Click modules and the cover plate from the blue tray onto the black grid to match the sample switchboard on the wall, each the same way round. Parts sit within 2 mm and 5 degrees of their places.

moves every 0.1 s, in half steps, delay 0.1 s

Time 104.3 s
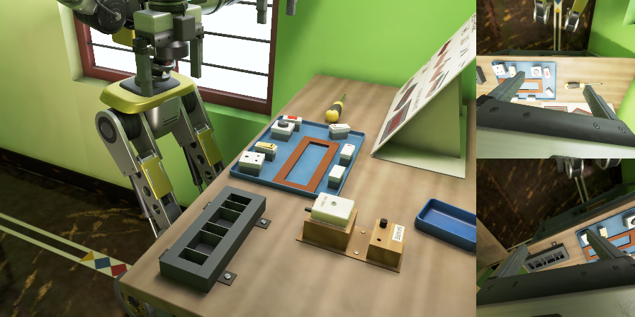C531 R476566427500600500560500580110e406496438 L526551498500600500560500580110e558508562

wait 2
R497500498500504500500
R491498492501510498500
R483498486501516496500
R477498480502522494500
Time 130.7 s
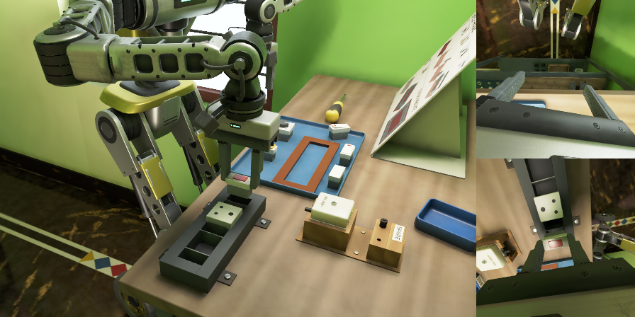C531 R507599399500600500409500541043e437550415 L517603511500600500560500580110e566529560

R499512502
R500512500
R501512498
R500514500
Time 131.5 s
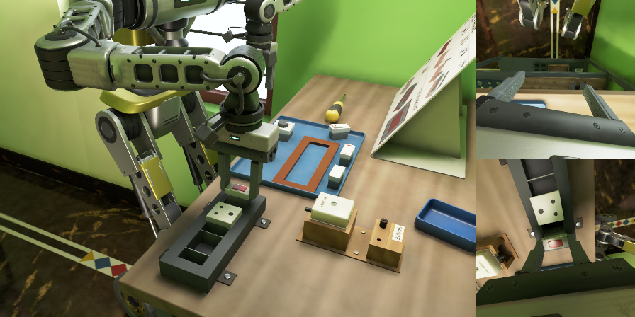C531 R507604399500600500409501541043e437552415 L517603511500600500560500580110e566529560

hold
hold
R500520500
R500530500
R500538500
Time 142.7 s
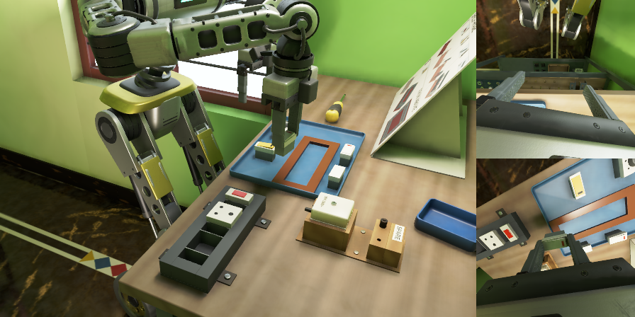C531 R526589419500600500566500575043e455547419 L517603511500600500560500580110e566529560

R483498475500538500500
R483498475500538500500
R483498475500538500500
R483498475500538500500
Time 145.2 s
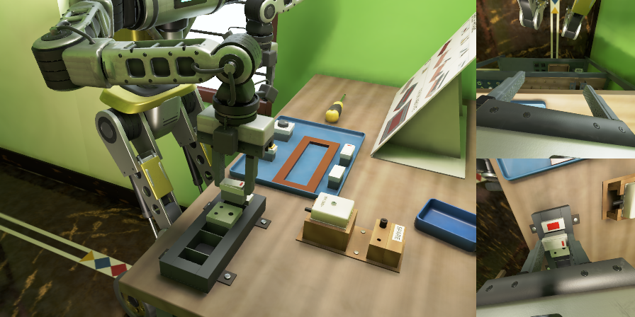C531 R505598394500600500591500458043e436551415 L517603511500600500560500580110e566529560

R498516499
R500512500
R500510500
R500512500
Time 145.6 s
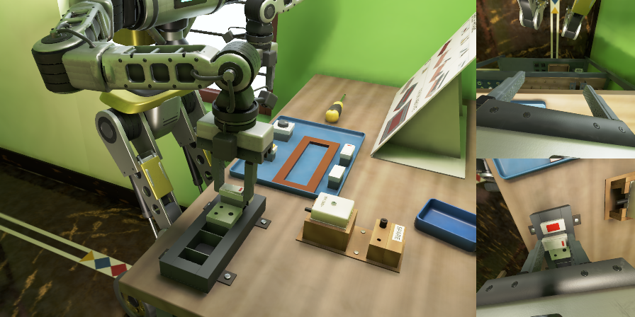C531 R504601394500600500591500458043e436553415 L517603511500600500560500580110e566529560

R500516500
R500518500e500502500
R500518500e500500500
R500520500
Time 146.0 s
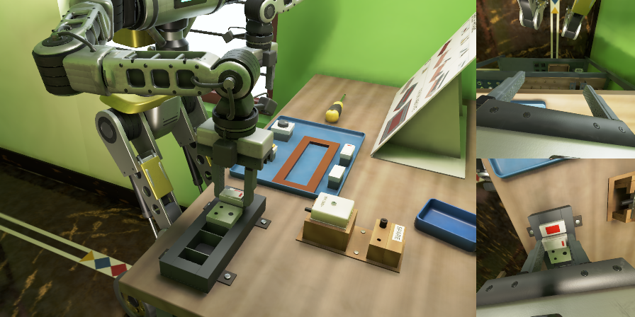C531 R505603394501600500591499458043e435553415 L517603511500600500560500580110e566529560

R500520500
hold
hold
R500520500
R500530500
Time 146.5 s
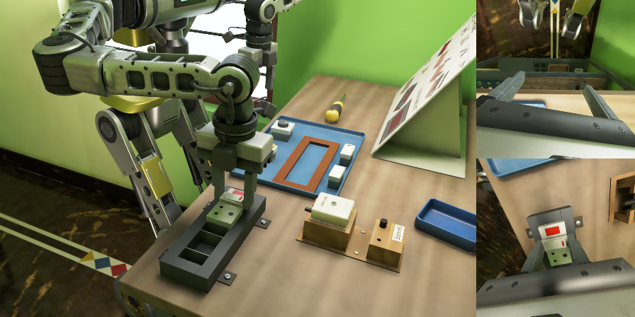C531 R505605394501600500591499458043e435553415 L517603511500600500560500580110e566529560

R500538500
R500544500
hold
hold
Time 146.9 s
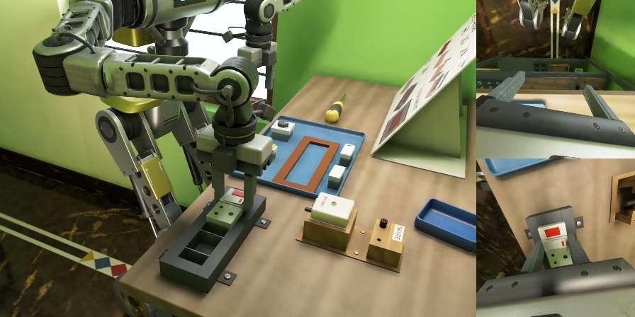C531 R505606394501600500591499458043e436554415 L517603511500600500560500580110e566529560

R500522500
R500512500
R500504500
R500498500
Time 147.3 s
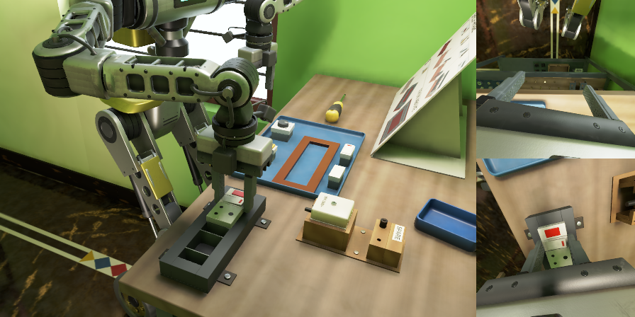C531 R505606394501600500591499458043e435554415 L517603511500600500560500580110e566529560

R500496500
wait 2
R500496500501500503510
R500496500501500503508
hold
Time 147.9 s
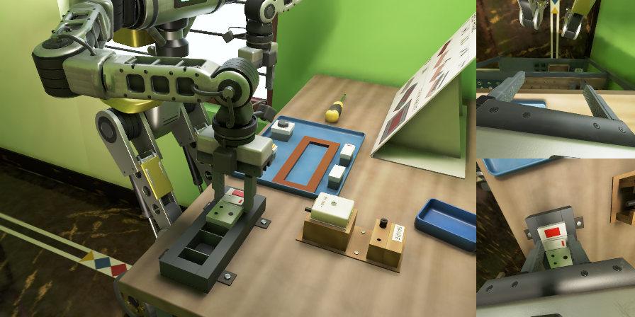C531 R505606394500600500591499458052e435554415 L517603511500600500560500580110e566529560

hold
R499490502500498500500
R499468502
R508450505500492500500
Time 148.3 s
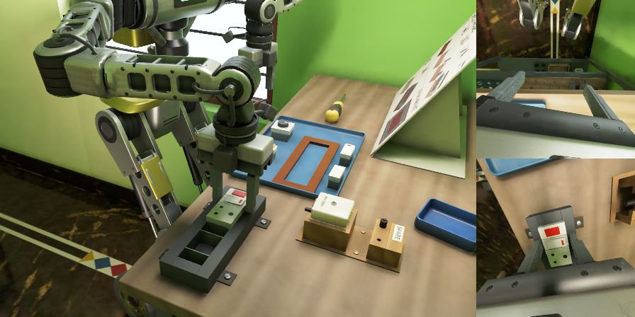C531 R504603394500600500591500458051e435553415 L517603511500600500560500580110e566529560

R522444514500480500500
R534452525500470500500
R542460530500466500500
R546470532502464501503e543480507
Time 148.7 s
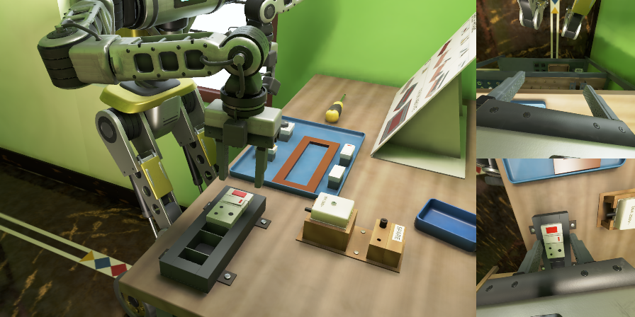C531 R511592399500600500597500476051e442549416 L517603511500600500560500580110e566529560

R546478535500464500500
R547484538500464500500
R548488541500462500500
R549492542500462500500
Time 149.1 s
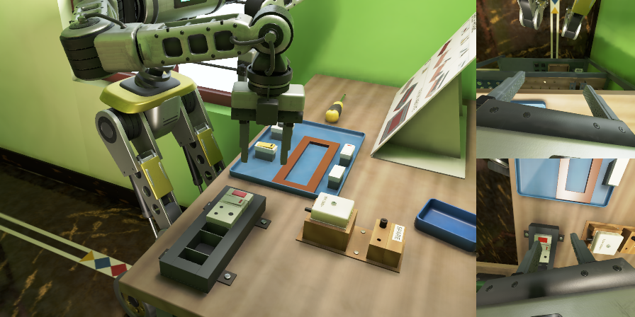C531 R520589406500600500600500500054e451547418 L517603511500600500560500580110e566529560

R549498542500464500500
R548500543500464500503
R546500542500464500500
R546500542500464500500
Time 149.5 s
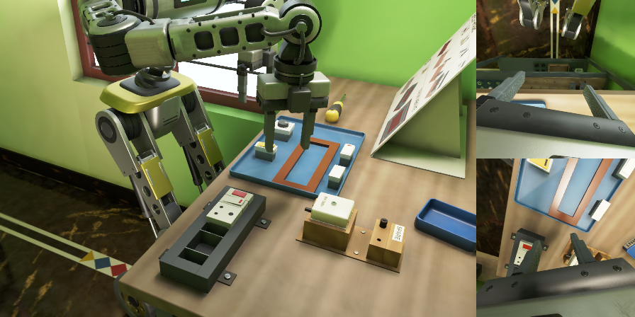C531 R531588416500600500595500530057e461546422 L517603511500600500560500580110e566529560

R548498543500464500500
R548496543500464500500
R548494541500464500500e544488528 Le498500499
R548496541501464498500e541486529
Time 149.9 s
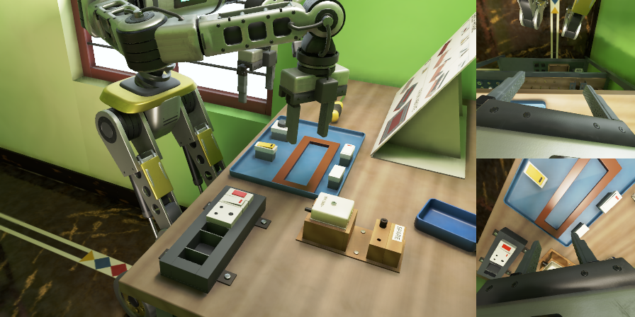C531 R540588424499600500586501552057e471545427 L517603511500600500560500580110e566529560

R549498542501464498500
R549504542500462500500
R548512541498462499500
R546518540498464499500
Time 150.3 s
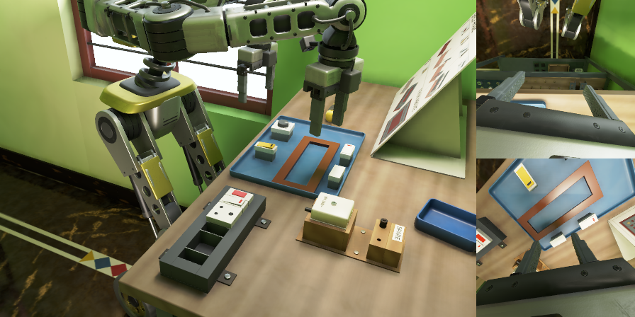C531 R552588434500600500566500575057e480544435 L517603511500600500560500580110e566529560

R544524538500464500500
R544530536500468500500
R544536536500474500500
R537536531500482500500
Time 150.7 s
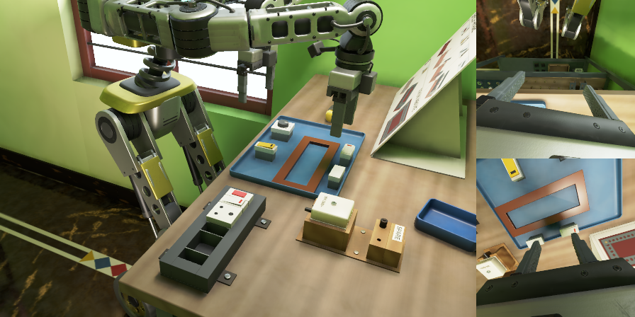C531 R561594442500600500546500589057e489546445 L517603511500600500560500580110e566529560

R525532521
R511524509
hold
hold
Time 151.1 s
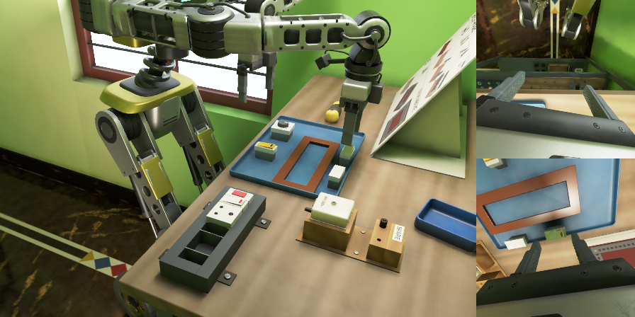C531 R564599445500600500543500590057e493548450 L517603511500600500560500580110e566529560

hold
R501514498
R501528498500498500500
R499534497
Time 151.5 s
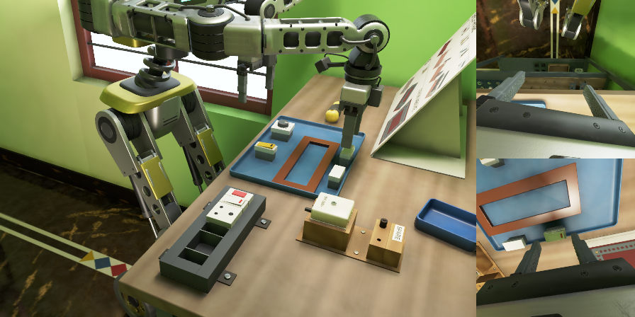C531 R564603444500600500542500591057e493549450 L517603511500600500560500580110e566529560

R500530500
R500524500
R500516500
R500508500
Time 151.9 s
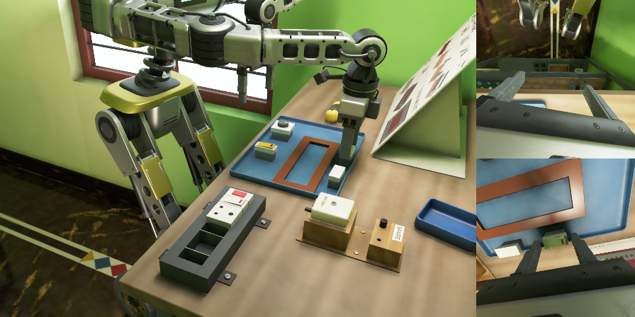C531 R564607444500600500542500591057e493552451 L517603511500600500560500580110e566529560

R500504500
hold
hold
R500500500501500498460
R500500500501500498460
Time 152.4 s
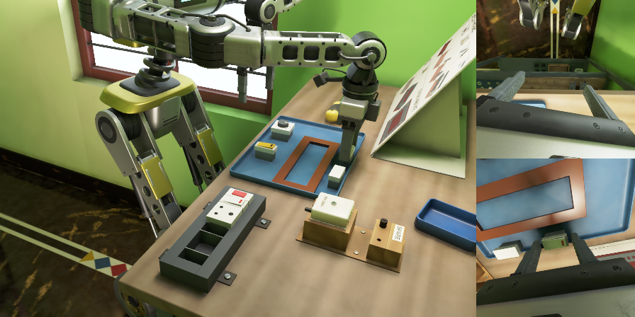C531 R564608444500600500542500591057e492552450 L517603511500600500560500580110e566529560

R500500500500500500460
R500500500500500500490
R500498500500500500490
R500490500500500500490
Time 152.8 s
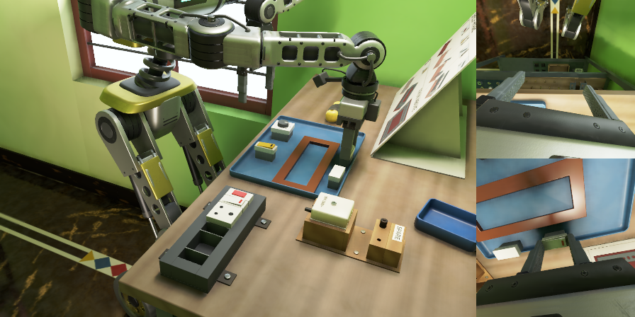C531 R564608444500600500542500591043e492552450 L517603511500600500560500580110e566529560

R500478500
R500466500
R500460500
R500462500
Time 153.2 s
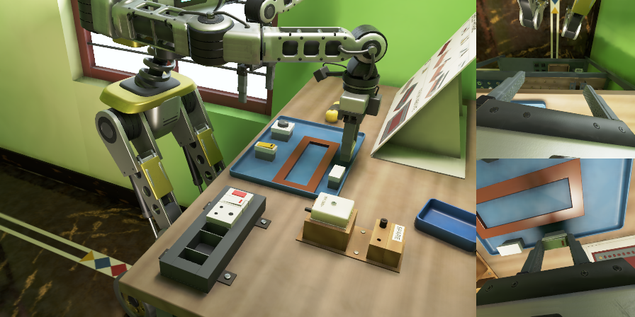C531 R564603444500600500542500591043e492549450 L517603511500600500560500580110e566529560

R500470500
R500482500
hold
R500500500
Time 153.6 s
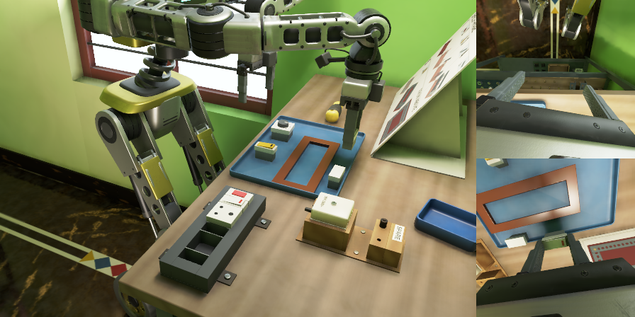C531 R564597444500600500542500591043e492547450 L517603511500600500560500580110e566529560

hold
R497498498
R488488490e487488480 Le500500500
R475476479500504500500
R461470465500514500500
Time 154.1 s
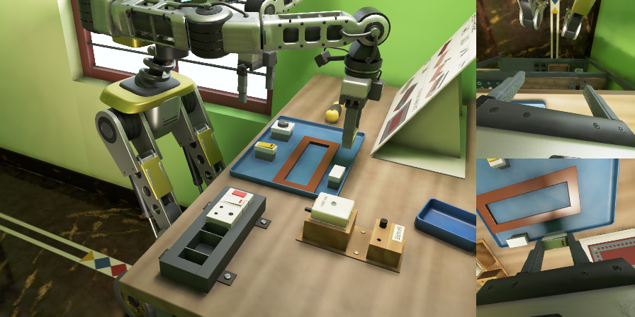C531 R563596443500600500543500590043e490545446 L517603511500600500560500580110e566529560

R449474454500524500500
R446482451500532500500
R447488453502536501500
R449494454502538501500
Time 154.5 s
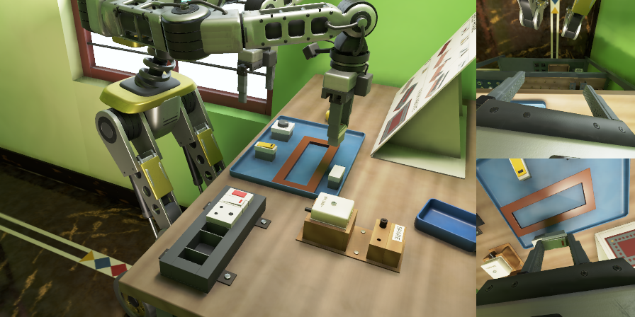C531 R552591433501600500559500581043e479545434 L517603511500600500560500580110e566529560

R448498452500538500500
R448500452500536500500
R448500452500536500500e454500465
R451500451502536501500e452498471
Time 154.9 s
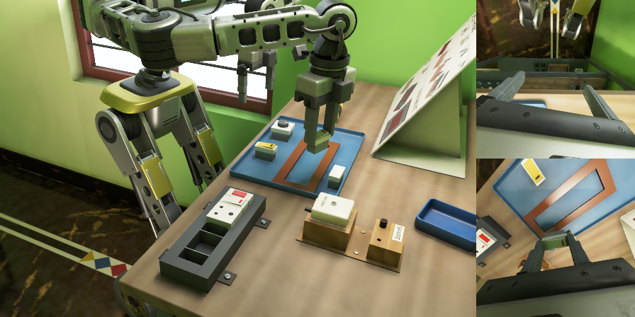C531 R541590423501600500579500562043e468546426 L517603511500600500560500580110e566529560

R452496449500538500500e454498475
R452492449499538502500e458498477
R454488450499536502500e462494482
R455486449500536500500
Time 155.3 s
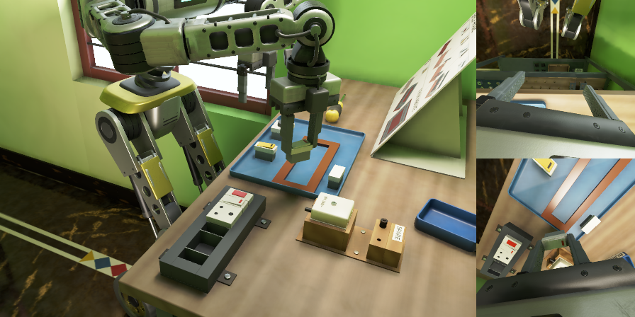C531 R530589411500600500594500535043e459546421 L517603511500600500560500580110e566529560

R455484449500536500500
R455486449500536500500
R455488449500536500500
R453496448500538500500
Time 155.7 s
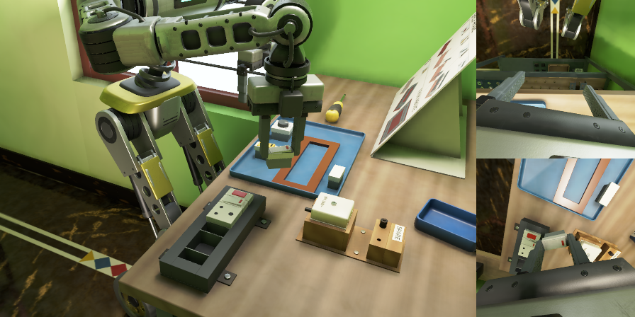C531 R521586402500600500599500512043e451545418 L517603511500600500560500580110e566529560

R450500448500538500500
R451508451500536500500
R451512451500536500500
R451520454499536502500
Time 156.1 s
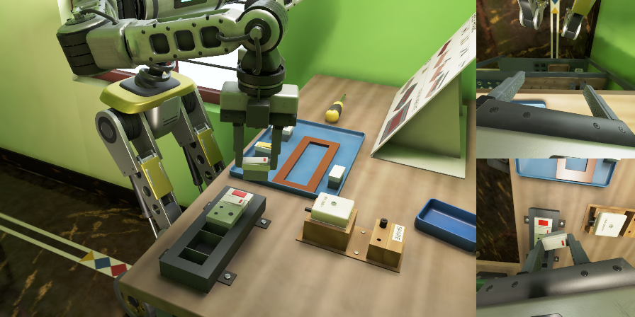C531 R511587391500600500599500485043e444546416 L517603511500600500560500580110e566529560

R452524457499536502500
R452530457500530500500e466504494
R455534459500522500500
R470536473500512500500
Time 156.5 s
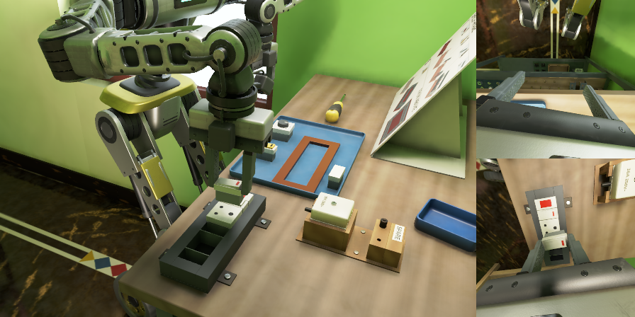C531 R500592381500600500592500461043e437548415 L517603511500600500560500580110e566529560

R486532488
R496520495
hold
hold
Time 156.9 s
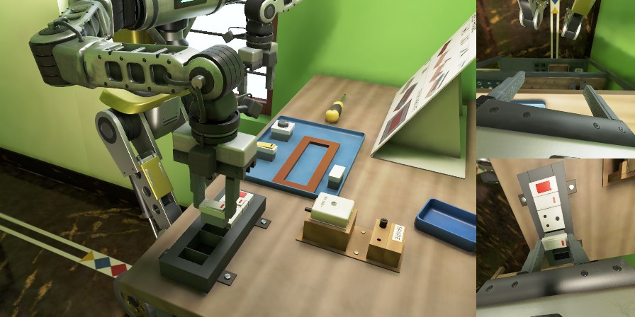C531 R497598379500600500591500458043e435549415 L517603511500600500560500580110e566529560

hold
R501508503
R499514502
R500516500
R500512500
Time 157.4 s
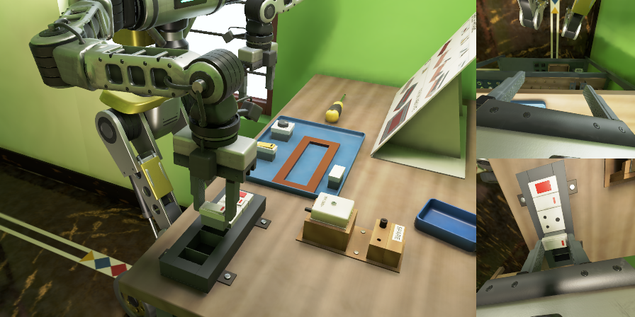C531 R497600379500600500591500458043e435550415 L517603511500600500560500580110e566529560

R500510500
R500512500
R500516500
R500518500
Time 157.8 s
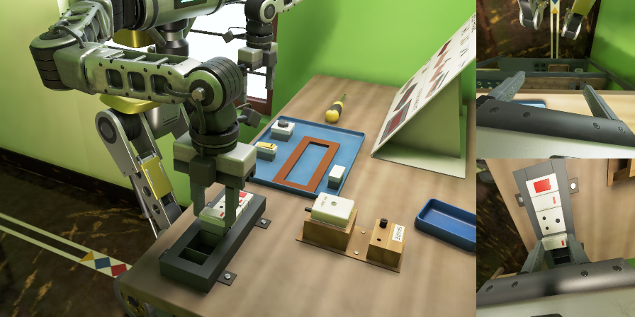C531 R497602379500600500591500458043e435551415 L517603511500600500560500580110e566529560

R500518500
R500520500
hold
hold
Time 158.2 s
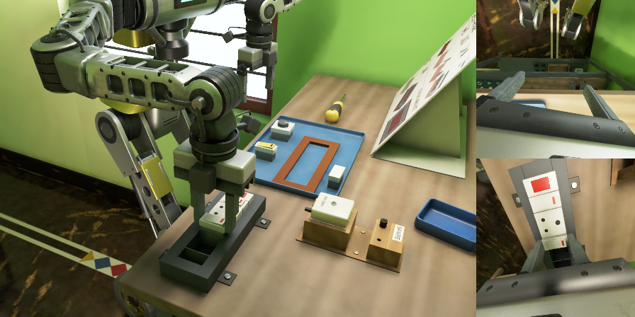C531 R497605379500600500591500458043e435552415 L517603511500600500560500580110e566529560

R500518500
R500530500
R500536500
R500538500
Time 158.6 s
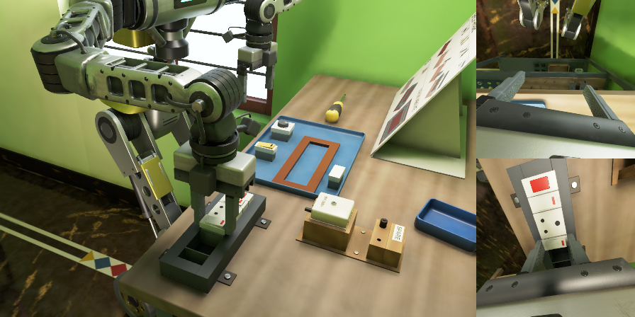C531 R497606379500600499591499458043e435553415 L517603511500600500560500580110e566529560

R500534500
hold
R500522500
R499512502
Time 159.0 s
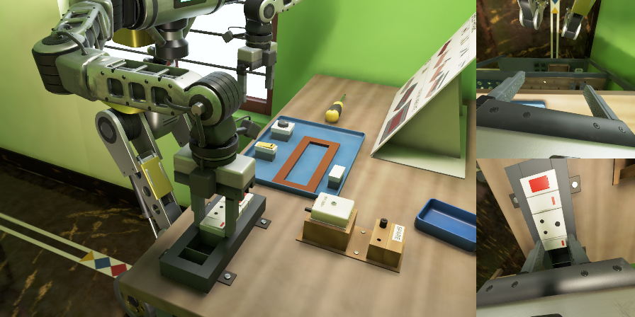C531 R497606379500600499591499458043e435553415 L517603511500600500560500580110e566529560

R500504500
R500498500
R500496500
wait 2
R500496500500500500510
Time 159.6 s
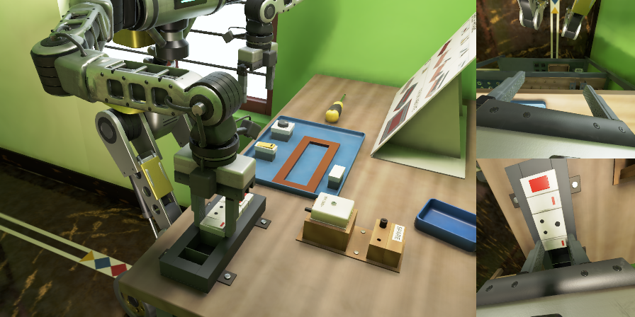C531 R497606379500600500591500458043e435553415 L517603511500600500560500580110e566529560

R500496500500500500508
hold
hold
R499490502
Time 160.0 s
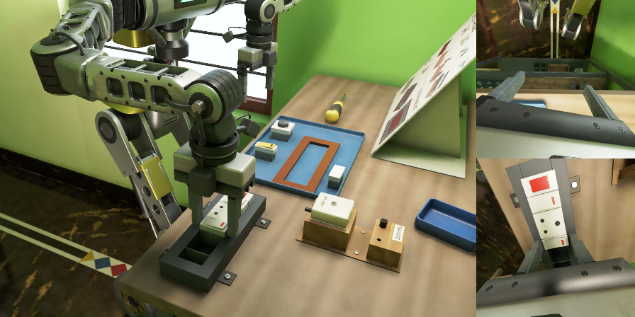C531 R497606379500600500591500458051e435553415 L517603511500600500560500580110e566529560

R501468503
R506448516
R518442543
R524446569502500501503e501478498
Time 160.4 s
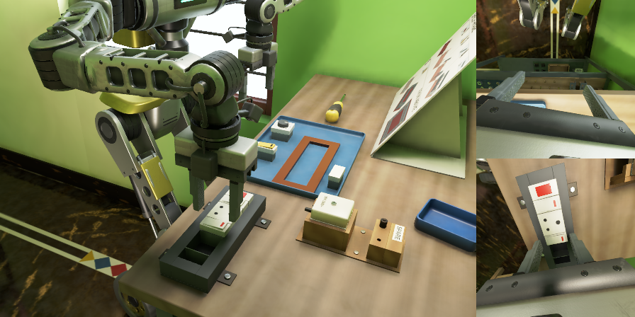C531 R500595385500600500591500458051e435550415 L517603511500600500560500580110e566529560

R532458586e504484501
R536470595500498500504e510488499
R540482600
R541492601
